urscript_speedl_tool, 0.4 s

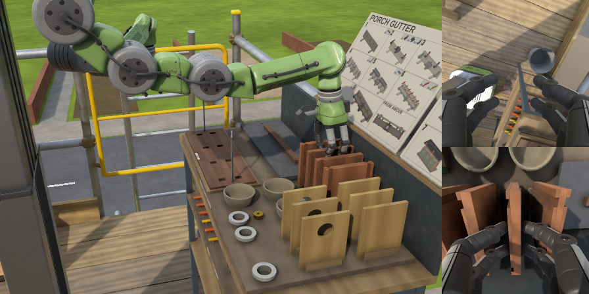R 284 529 1078, 11 99 3, -24 0 97, 14, tips 18 -16 147, 18 14 147, -18 16 147, -18 -16 147. L -290 552 1700, 0 100 0, 85 0 53, 46, tips 18 31 146, 18 -31 147, -18 -31 147, -18 31 147. Base. Camera 685, -1 43 90, 100 2 0

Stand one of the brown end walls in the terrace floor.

speedl(in_tool([0.001, 0.000, 0.004, 0.00, 0.00, 0.00]), a=5) # right
rq_move(254) # right
set_thumb([0.000, 0.076, -0.048]) # right
set_index([0.000, -0.107, -0.080]) # right
set_middle([0.000, -0.105, -0.076]) # right
set_ring([0.000, 0.105, -0.076]) # right
speedl(in_tool([0.000, -0.001, 0.000, 0.00, 0.00, 0.00]), a=5) # left
rq_move(161) # left
set_thumb([0.000, 0.000, 0.000]) # left
set_index([0.000, 0.000, 0.000]) # left
set_middle([0.000, 0.000, 0.000]) # left
set_ring([0.000, 0.000, 0.000]) # left
set_base([0.000, 0.000, 0.000])
